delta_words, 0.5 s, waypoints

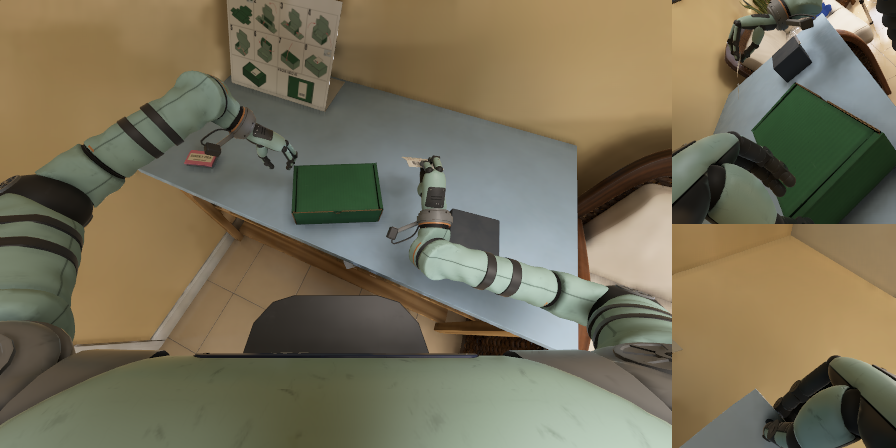R 196 398 327, 10 38 92, 2 -92 38, 0, tips 13 35 104, 17 43 105, 3 44 105. L -142 450 373, 0 100 0, -100 0 -4, 29, tips 12 -18 105, 17 -59 105, 4 -60 105. Base. Head 0 57. Camera 1339, 0 91 42, 100 0 0

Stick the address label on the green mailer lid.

R left 92 down 15 away 8 tipnear 1 ccw 4t501509496i500494498m500497498 L right 0 close 1t500500500i500500500m500501500 B500500500
